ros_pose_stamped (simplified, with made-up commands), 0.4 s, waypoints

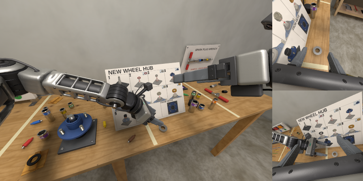R 375 -106 1163, 61 63 -48, 60 -76 -25, 110. L 412 -35 959, 29 -67 -68, -92 -39 0, 62. Base. Camera 128 13 1271, 83 12 -54, 14 -99 0
right_pose: {position: {x: 0.3755, y: -0.1057, z: 1.1630}, orientation: {x: -0.833, y: -0.219, z: -0.434, w: 0.265}}
right_gripper: {position: 0.1100}
left_pose: {position: {x: 0.4125, y: -0.0348, z: 0.9594}, orientation: {x: 0.766, y: -0.504, z: 0.332, w: 0.221}}
left_gripper: {position: 0.0623}
base: {forward: 0.0000, left: 0.0000, turn_left: 0.000}

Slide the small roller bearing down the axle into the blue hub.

right_pose: {position: {x: 0.3754, y: -0.1055, z: 1.1631}, orientation: {x: -0.832, y: -0.220, z: -0.434, w: 0.265}}
left_pose: {position: {x: 0.4183, y: -0.0608, z: 0.9517}, orientation: {x: 0.773, y: -0.490, z: 0.339, w: 0.218}}
